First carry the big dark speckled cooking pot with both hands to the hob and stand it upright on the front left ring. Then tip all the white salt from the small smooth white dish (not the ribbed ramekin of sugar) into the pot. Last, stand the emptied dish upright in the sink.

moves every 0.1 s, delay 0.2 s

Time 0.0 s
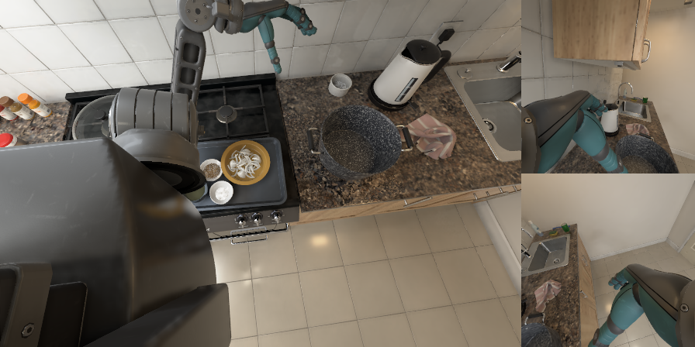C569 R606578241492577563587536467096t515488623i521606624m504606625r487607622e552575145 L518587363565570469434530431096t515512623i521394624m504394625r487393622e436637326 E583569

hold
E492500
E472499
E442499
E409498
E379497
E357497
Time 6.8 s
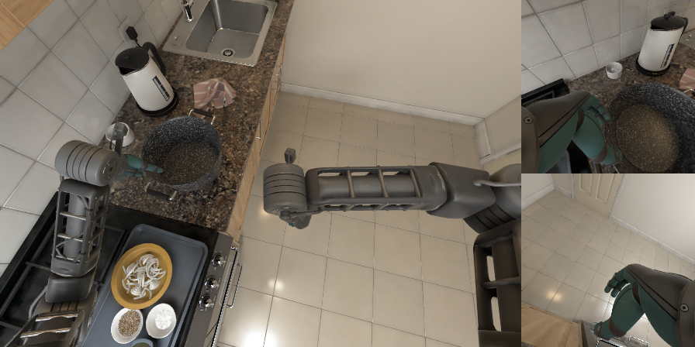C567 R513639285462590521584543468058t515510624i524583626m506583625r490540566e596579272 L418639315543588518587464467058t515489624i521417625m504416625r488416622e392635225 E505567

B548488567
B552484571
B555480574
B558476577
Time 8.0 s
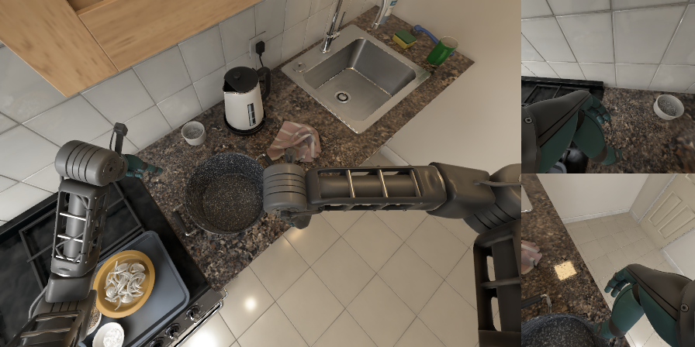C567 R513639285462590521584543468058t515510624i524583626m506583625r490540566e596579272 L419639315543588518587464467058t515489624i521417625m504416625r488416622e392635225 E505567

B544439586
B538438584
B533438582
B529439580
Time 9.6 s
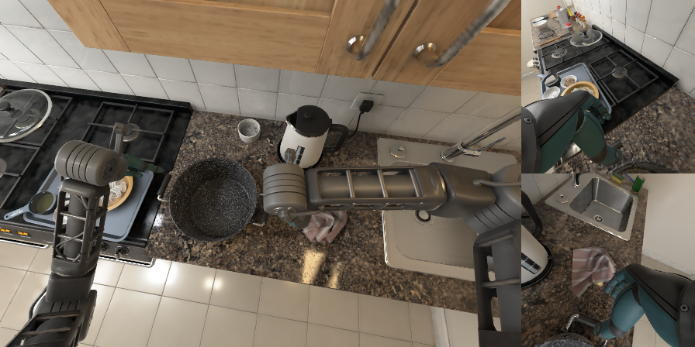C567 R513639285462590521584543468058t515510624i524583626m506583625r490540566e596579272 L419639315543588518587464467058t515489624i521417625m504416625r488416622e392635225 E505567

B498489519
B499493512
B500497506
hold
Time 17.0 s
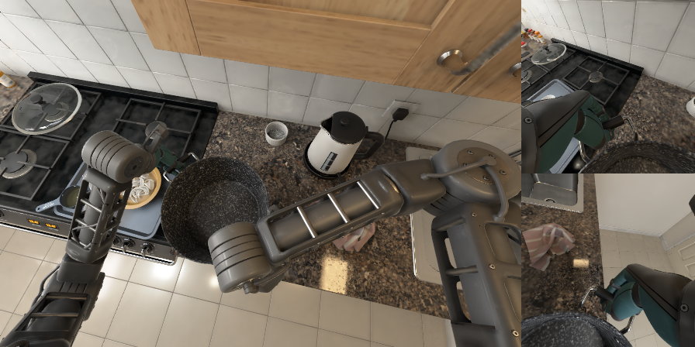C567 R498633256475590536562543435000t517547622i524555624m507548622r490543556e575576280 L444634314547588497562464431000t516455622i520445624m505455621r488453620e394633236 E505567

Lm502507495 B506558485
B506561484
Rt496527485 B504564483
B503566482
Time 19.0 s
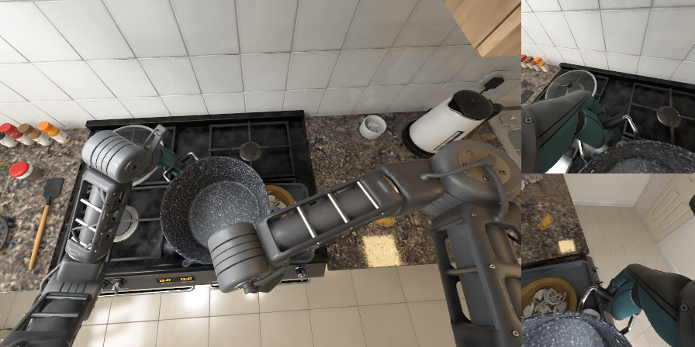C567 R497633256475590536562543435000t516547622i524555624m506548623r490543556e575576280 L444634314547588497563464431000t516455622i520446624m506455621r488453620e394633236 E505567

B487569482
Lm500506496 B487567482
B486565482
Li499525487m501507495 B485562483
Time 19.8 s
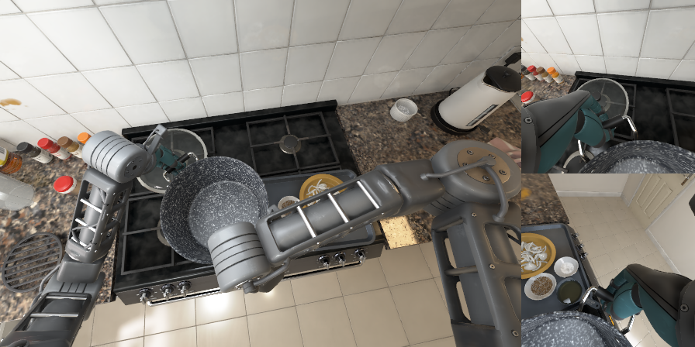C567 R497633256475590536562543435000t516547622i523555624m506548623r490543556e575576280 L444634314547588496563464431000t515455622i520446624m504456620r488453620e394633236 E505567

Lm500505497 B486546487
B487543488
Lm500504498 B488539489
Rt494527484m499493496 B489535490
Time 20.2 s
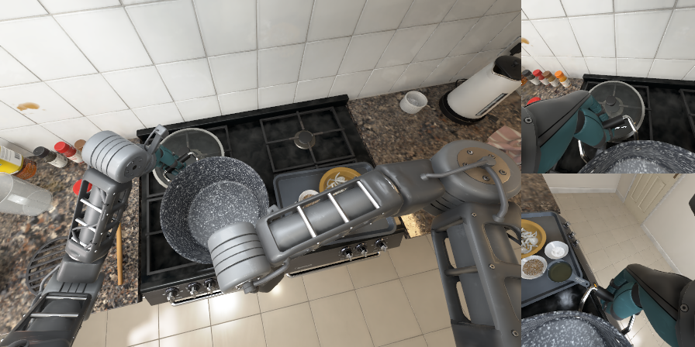C567 R497633256475590536562543435000t516547622i523555624m506548623r490543556e575576280 L444634314547588497563464431000t516455622i521446624m505456621r488454620e394633236 E505567

Lm499503498 B490531491
Lt499474486m498502499 B491527493
Lm499503498 B492523494
Lt500475487m500506497 B493519494
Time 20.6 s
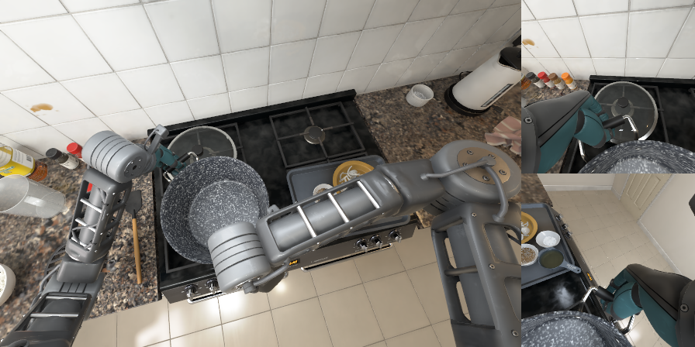C567 R497633256475590536562543435000t516547622i523555624m506548623r490543556e575576280 L444634314547588497562464431000t517455622i521446624m506455621r488454620e394633236 E505567

B494515495
Lm500506496 B496511497
Lt501475487m501508495 B498507498
B499503499
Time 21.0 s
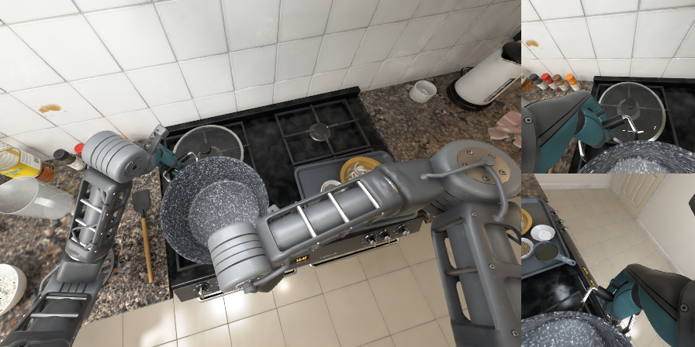C567 R497633256475590536562543435000t516547622i523555624m506548623r490543556e575576280 L444634314547588497563464431000t515455622i521446624m504456621r488454620e394633236 E505567

Li498525487m500504497
hold
hold
Lm498502499
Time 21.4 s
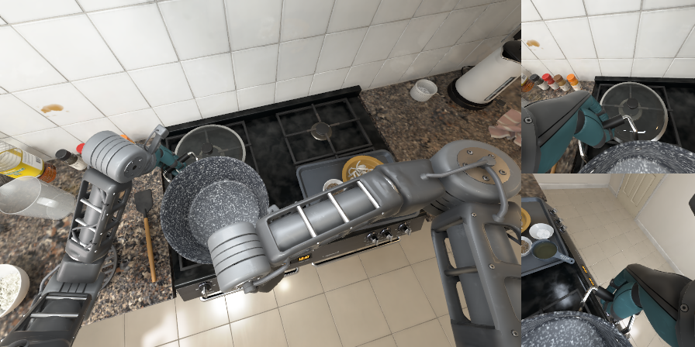C567 R497633256475590536562543435000t516547622i523555624m506548623r490543556e575576280 L444634314547588497563464431000t516455622i521446624m505456621r488454620e394633236 E505567

hold
Lm499504498
Lm501507495
hold
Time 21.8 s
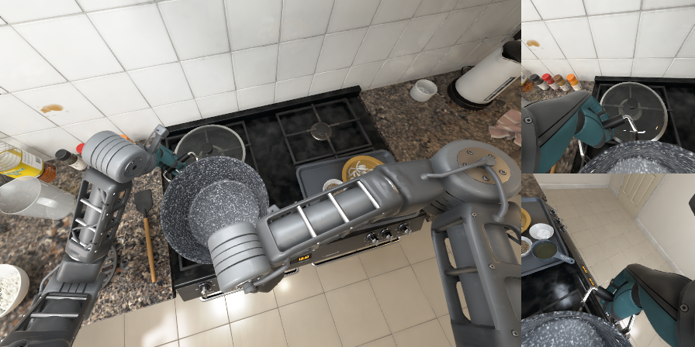C567 R497633256475590536562543435000t516547622i523555624m506548623r490543556e575576280 L444634314547588497563464431000t516455622i522446624m505456621r488454620e394633236 E505567

hold
R499504500500500500500 L498504500
R498511500i495478489m500494497 L497511500
R496519499 L495520500
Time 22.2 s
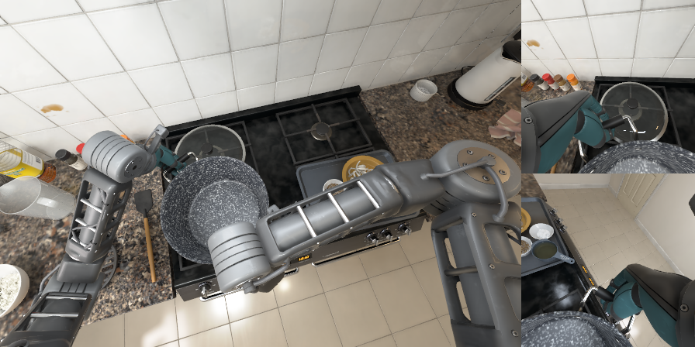C567 R497633256475590536562543435000t516547622i523555624m506548623r490543556e575576280 L444634314547588497563464431000t515455622i521446624m504457620r488454620e394633236 E505567

R495525499 L494524500
R495529499i495479490 L494529500
R496530499 L495530500
R497526499 L496527500
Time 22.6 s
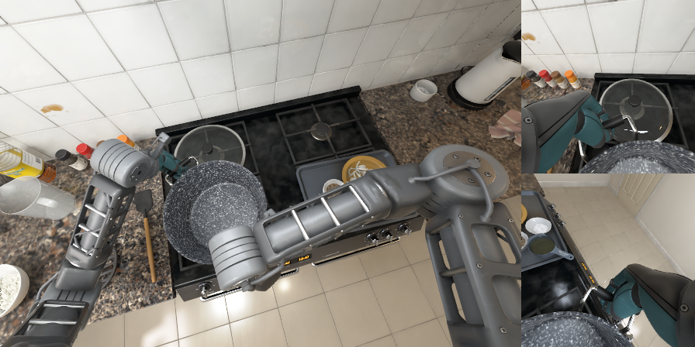C567 R496641256475590536562544435000t516547622i524554624m506548623r490543556e573579280 L443642314547588497563464431000t515455622i521447624m504457620r488454620e393634230 E505567

R498521499i495478489 L498520500
R499515500 L498514500
R500510500 L499510501
R500506500i494481491 L499507500
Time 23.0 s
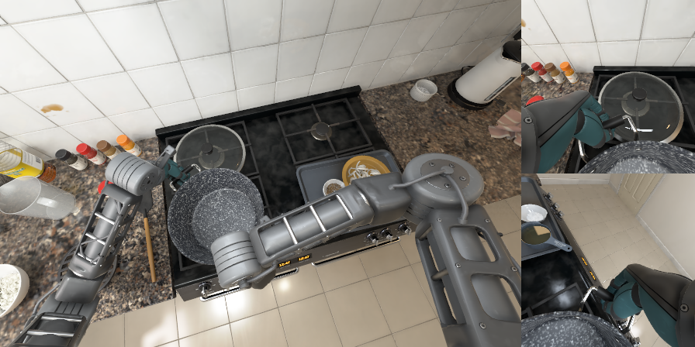C567 R494652255475590536562544435000t516547622i524555624m506548623r490543556e571585279 L441654314547588497563464431000t515455622i521447624m504457620r488454620e393635223 E505567

R500504499 L499505499t499475487i498525487r500501499
Rt493526485m498488491 L499505499t501475487i497524487m500500501
Ri495481491
R501502499 Lt502475487
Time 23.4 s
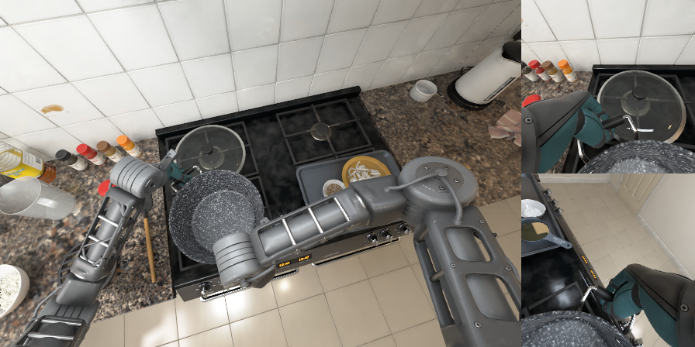C567 R494655256475590536562544435000t516547622i524553624m506548623r490543556e571586279 L441656314547588497563464431000t515455622i521448624m504458619r489455619e393636222 E505567

Rm499489493 Lt502475487m501502499
R501504499t497519490i497485493m499492495 L499502500t501481491i498518491m500501499
R502503498t498507497i499495498m500497498 Lt500493498i499506498m500501500
Rt501499500i500502500m501502500 L499500500t500501500i500499500m499499500r500499500
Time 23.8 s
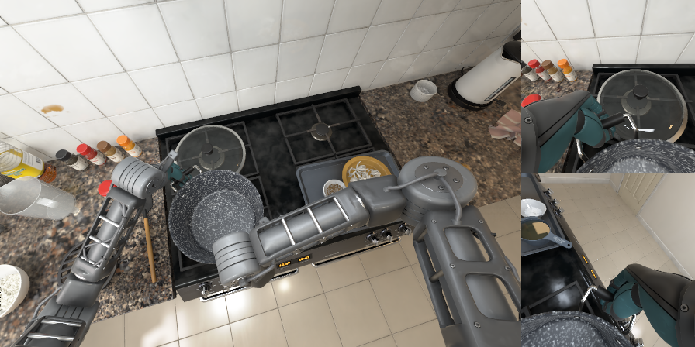C567 R494655256475590536562544435000t516547622i523553624m506546622r490543556e571586279 L441657314547588497563464431000t515454622i522448624m504457620r489456619e393636221 E505567

R503501497t500498500i499505501m501504501 L498499501t500503500i501498500m499496501r500496500
R503500496t500496500i500506500m501506500 L498499501t499505499i501496499m499494500r500494500
R504500496t498482501i499514501m501518502r500498504 L498498501t499518501i500487500m498480504r498481502
R503499497t498479501m501519503r500497506 L498498501t499523501m499485503r499483503
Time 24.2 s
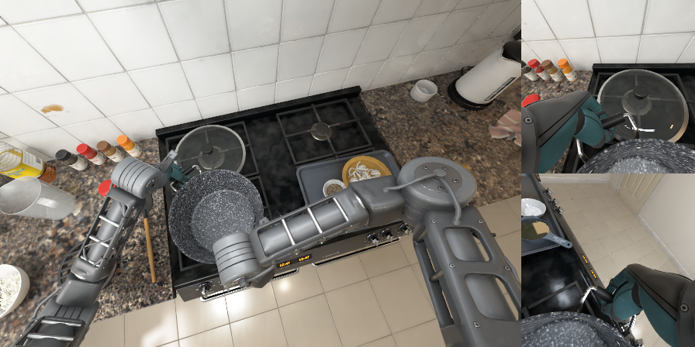C567 R494656256475590536562543435000t517543623i524555624m506547622r490543556e571587279 L441657314547588497563464431000t516456623i522445625m504457620r489454619e393636221 E505567

R502499498t498481500i500509501m500515503r500498508 L499498501t500515502m500485503r500489502
R502498498t500493500i500504500 L499498501m501491502r500493501
R502497498m499503501r500500504 L499497500m501493502r500495500
R502494498t500498501 L498495500t500504501i499499500
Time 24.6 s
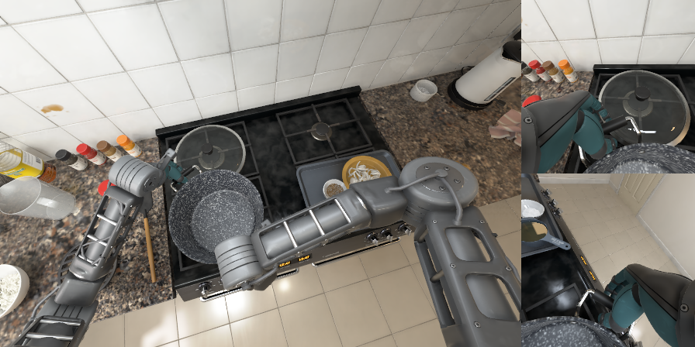C567 R495656254475590536562543435027t515525624i524568625m507567624r490540562e571587279 L440657314547588497563464431022t515473623i522433625m503439623r488436621e392635222 E505567

R503490496t500499501 L498494500t500503501
R506484494t500501501m500501500 L497494500
R513476494500498500500t500502500 L496491500
R521472498500496500500 L494488500t500499500
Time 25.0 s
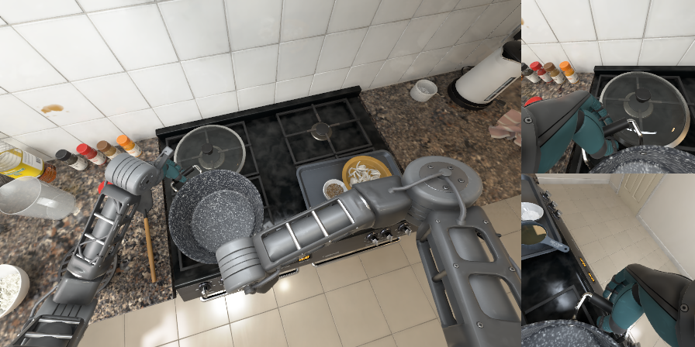C567 R496653253475590536562544435034t515521624i524570625m506570625r490540566e572586279 L439655315547588497563464431029t515476624i521432625m504432625r488432621e392635222 E505567

R532482512501493500500 L492485500
R541496525501490500500 L491484500t500498499e493495505
R545505532501488500500 L490484500500499500500e492494505
R545508534501487500500 L489485499499498500500t500499500
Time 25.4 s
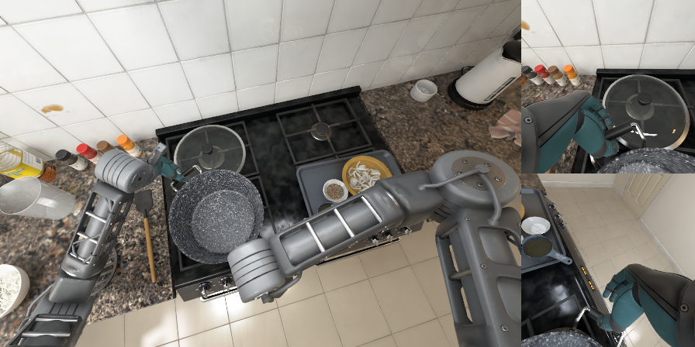C567 R505644253472590535566544439032t515523624i524570625m506570625r490540566e582580278 L436650315547588497563464431030t515476625i521432625m504432625r488431621e391634223 E505567

R545509534501487500500 L487486498499498501500
R546509532501487501500 L487487498499498501500
R547509530501487501500 L486488497499497501500
R549509527502487500500 L486489496499496501500
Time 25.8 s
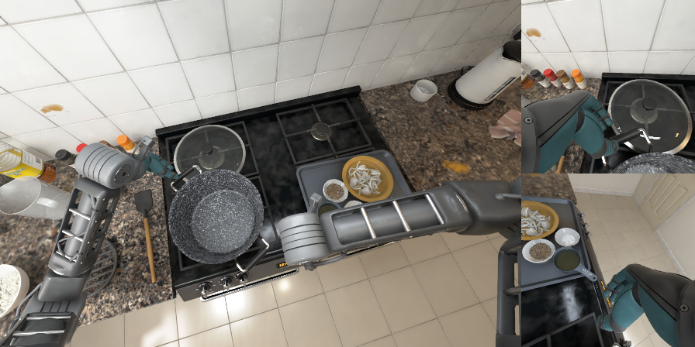C567 R523647267466589530575545452032t515523624i524570625m506570625r490540566e605574267 L432644314547588497564464432028t515475624i521432625m504432625r488431621e388632225 E505567

R550509524502486500500e536490459 L485490496499496501500
R551509522501486500500e532491458 L484490496499496501500
R553509519501486500500e529494455 L484491496499496502500e488490499
R553509516501486500500 L484491495499495502500e480484499
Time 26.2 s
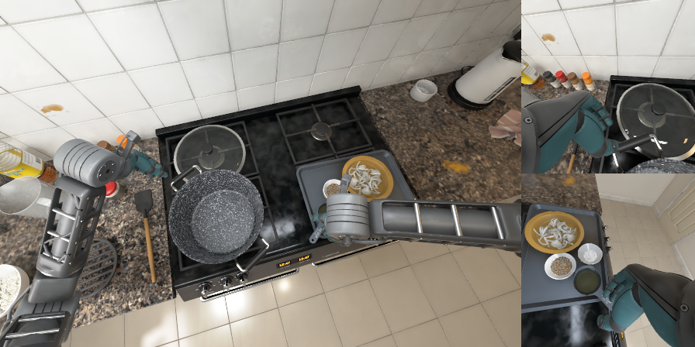C567 R543650278459588525582547468032t515523624i524570625m506570625r490540566e622570251 L425639313546589498568464436028t515475625i521432625m504432625r488431621e386631225 E505567

R554509514502486500500 L484490495499495502500e478481498
R554509512502486500500 L485490496499496501500e479480498
R555510510501487500500 L485491496498496501500e479479497
R553509508501487500500 L485491496498496501500e480479497
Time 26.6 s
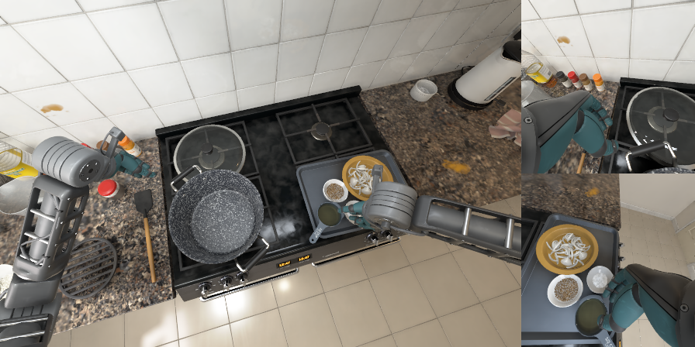C567 R565654285454587517586548486032t515523624i524570625m506570625r490540566e633568231 L419635311544590500573465441028t515475625i521432625m504432625r488431621e379625224 E505567

R548508507501488500500 L486491496499496501500e484482497
R541507505501490500500 L488493496499497501500e488486496
R531505504501492500500 L491495497499497501500e490488497
R522503503500494500500 L494496499e492489498
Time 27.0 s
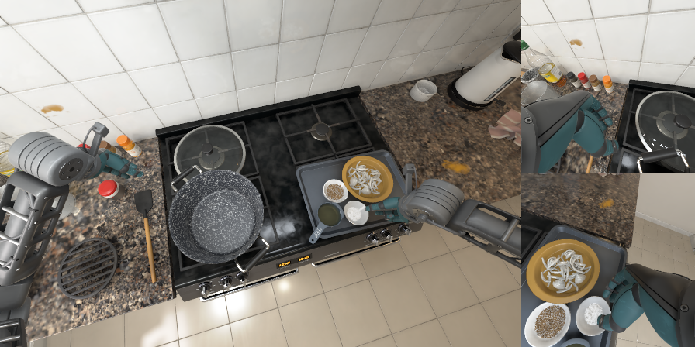C567 R587658289451586510587549503032t515523624i524570625m506570625r490540566e638569215 L412631310542591501577465447028t515475625i521432625m504432625r488431621e371617223 E505567

R511502501500497500500 Le495494499
R504500500 L499499500
hold
hold
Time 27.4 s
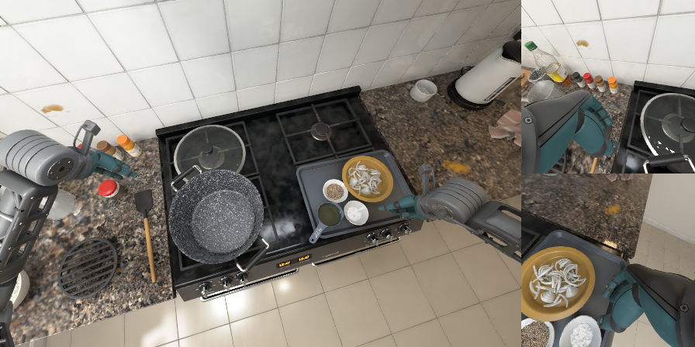C567 R597660290450586506586550511032t515523624i524570625m506570625r490540566e638569210 L410630309542591501579465449028t515475625i521432625m504432625r488431621e368613222 E505567

hold
hold
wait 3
R494506500t500505500i500496500m500495500
R489512501
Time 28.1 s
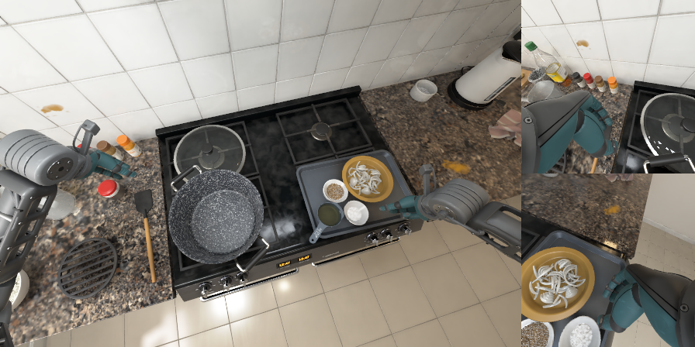C567 R597660290450586506586549511032t515523624i524570625m506570625r490540566e638569210 L409630309541591501579465449028t515475625i521432625m504432625r488431621e368613222 E505567

R485518502i500496500m500495500
R484520502500500501500t500504500i500496500m500495500
R485521501t500504500i500496500m500495500
R487519501t500504500i500496500m500495500
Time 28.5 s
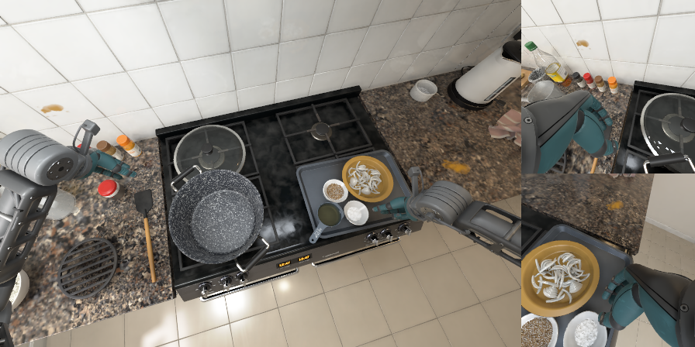C567 R592665290450586506586550511022t515528624i524566625m506565625r490540566e638570214 L410630309541591501579465449028t515475625i521432625m504432625r488431621e368613222 E505567

R491514501t500504500i500495500m500495500
R495509501t500504500i500495500m500495500
R497504500t500504500i500495500m500494500
R499502500t500504500i500495500m500494500
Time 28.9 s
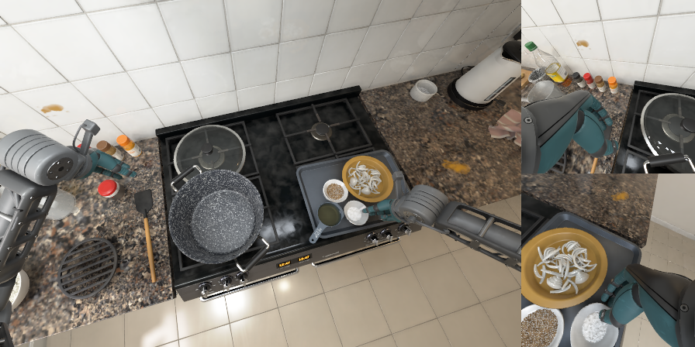C567 R587672291449586506586550511011t515533624i524560625m506559626r490540566e636571221 L409630309541591501579465449028t515475625i521432625m504432625r488431621e368613222 E505567

Rt500504500i500495500m500494500
Rt500504500i500495500
Rt500503499i500498500m500498499
Rt501512496i499496498m499494496r500500498
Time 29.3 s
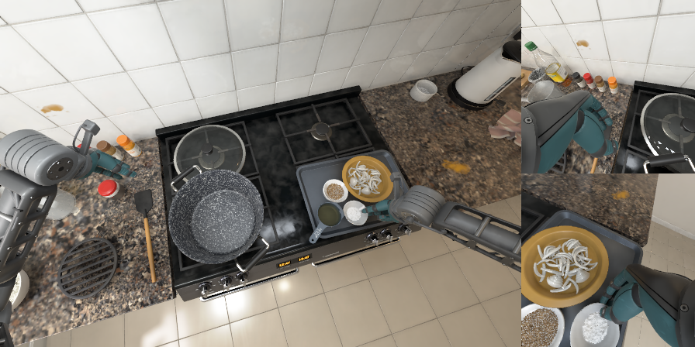C567 R587673291449586506586550511001t515537625i524554626m506552626r490540566e636572222 L409630309541591501579465449028t515475625i521432625m504432625r488431621e368613222 E505567

Rt502519492i498493496m499491494r500500497
Rt502521491i498491496m499490494r500500497
Rt502521491i498490496m499489494r500500497
Rt501520492r500500497
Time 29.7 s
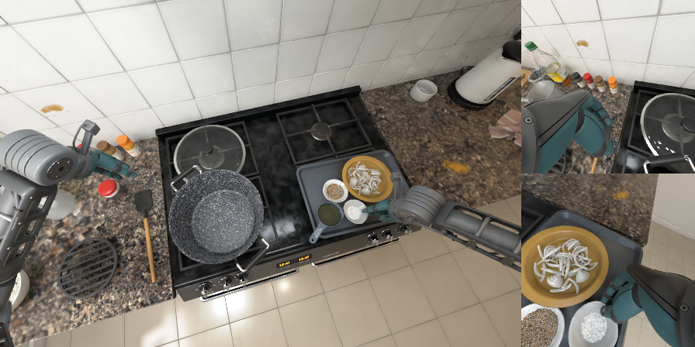C567 R587673291449586506586550511000t516540624i524553625m506551625r490540563e636572222 L409630309541591501579465449028t515475625i521432625m504432625r488431621e368613222 E505567

R500499500r500500497
R500495500i497491496r500501497
R499490500
R497483501500501500500r500501498
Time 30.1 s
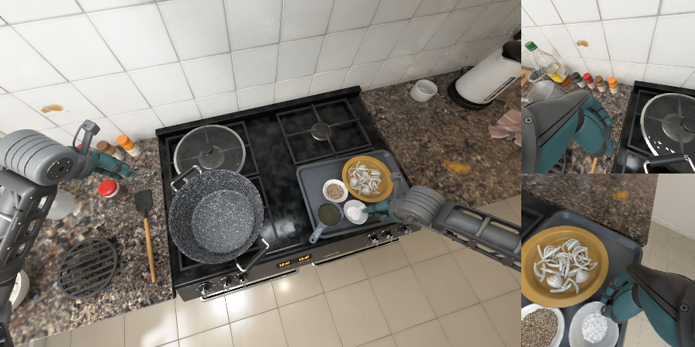C567 R587673291449586506586550511000t515540624i524552625m504551625r490540560e636572222 L409630309541591501579465449028t515475625i521432625m504432625r488431621e368613222 E505567

R493476501500502500500
R484469503500504500500r500501498
R476465504500505500500
R466463505500506500500e496490518
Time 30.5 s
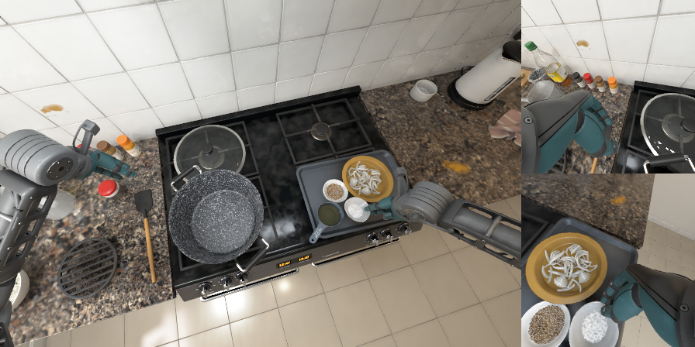C567 R585665291449586507586550509000t515540624i523552625m504550625r490541557e637570220 L409630309542591501578465449028t515475625i521432625m504432625r488431621e368613222 E505567

R460465505499508500500
R455467506500509501500
R453469505500508501500
R452472503500508500500
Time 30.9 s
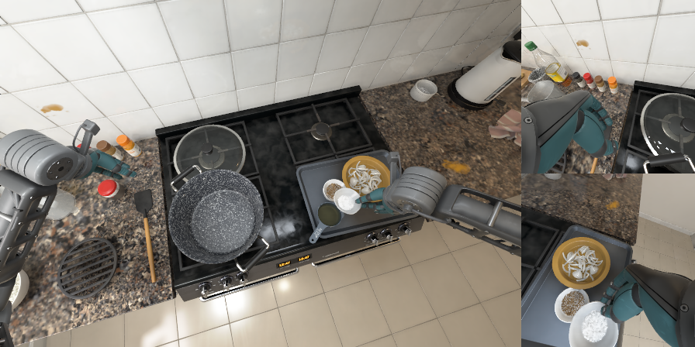C567 R570650293451586512587550500000t515540624i523552625m504550625r490542556e635567227 L409630309541591501579465449028t515475625i521432625m504432625r488431621e368613222 E505567

R451474502499509500500e478487542
R449477501498509501500
R448479500498509502500
R447483497496510502500
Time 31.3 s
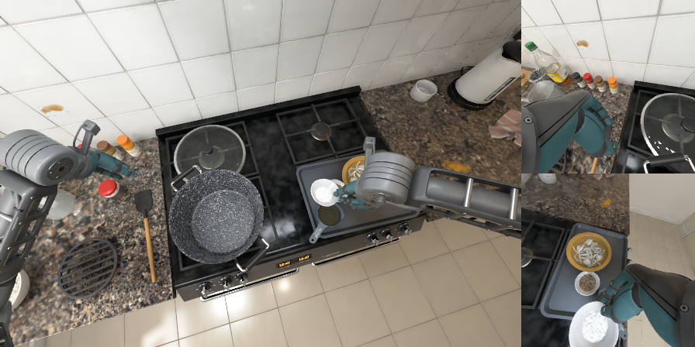C567 R550638295453586518586550489000t515540624i523552625m504550625r490542556e628563243 L409630309541591501579465449028t515475625i521432625m504432625r488431621e368613222 E505567

R446485496495510502500
R445489494495510503500e461496536
R446493491495511503500t501520491i497490496r500501499e460497532
R447496488495511504500e459500528
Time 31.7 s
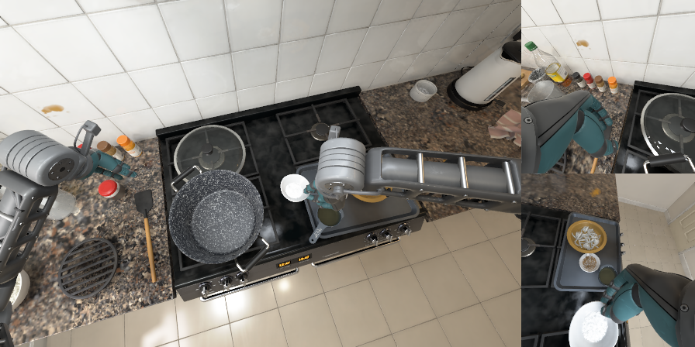C567 R528631293454586520582550474000t515540624i523552625m504550625r490542556e613561260 L409630309541591501579465449028t515475625i521432625m504432625r488431621e368613222 E505567

R447498486495511504500
R447500484493510506500
R448501482491509507500
R451501481489510509500
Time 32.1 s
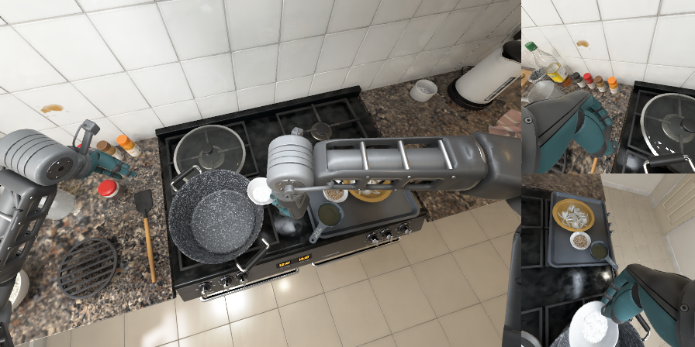C567 R506630288453586521574551457000t515540624i522553625m504550625r490543555e596560273 L409629309541591501579465449028t515475625i521432625m504432625r488431621e368613222 E505567

R454501479488510510500
R459501479488510511500t500520492i499489495
R465501481489510512500
R474501487490509512500
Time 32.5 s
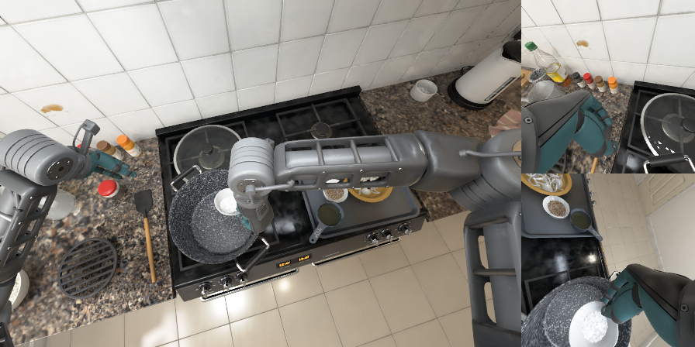C567 R485630280445582515560551439000t515540624i522553625m504550625r490543555e583566279 L409630309541591501579465449028t515475625i521432625m504432625r488431621e368613222 E505567

R481501493491508511500
R487501497493506509500
R492501498495504507500
R496500499497502504500
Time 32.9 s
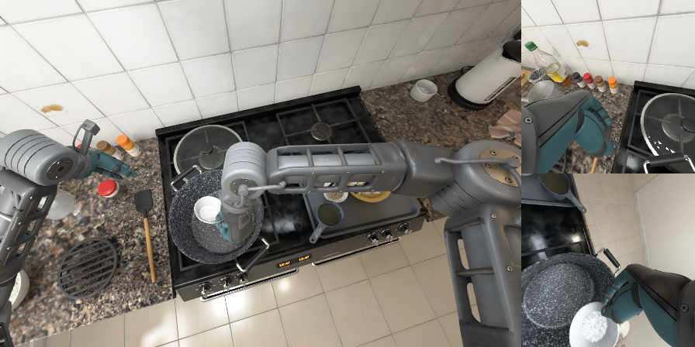C567 R474630275435575512544550425000t514539624i524551625m504550625r490543555e580574279 L409630309541591501579465449028t515475625i521432625m504432625r488431621e368613222 E505567

R499500500499501502500
hold
hold
hold
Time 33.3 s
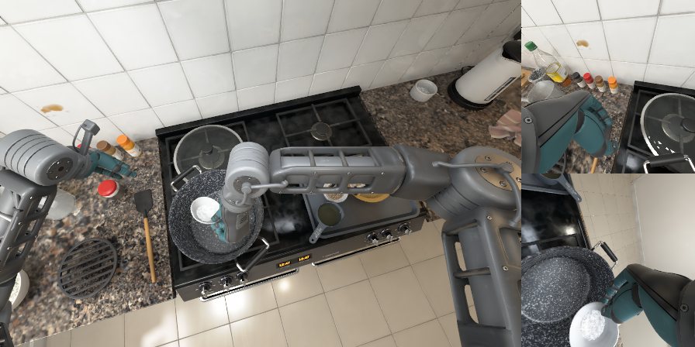C567 R472630274431572511539549422000t514539624i524551625m504550625r490543555e581577278 L409630309541591501579465449028t515475625i521432625m504432625r488431621e368613222 E505567

hold
hold
hold
hold
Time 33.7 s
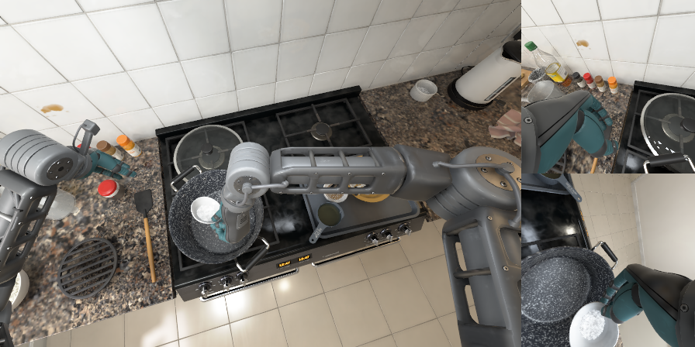C567 R472630274431572511539549422000t514539624i524551625m504550625r490543555e581577278 L409630309541591501579465449028t515475625i521432625m504432625r488431621e368613222 E505567

R498501500497501504500t500521491
R497502499493501509500
R498502499490502513500
R499501500489502515500
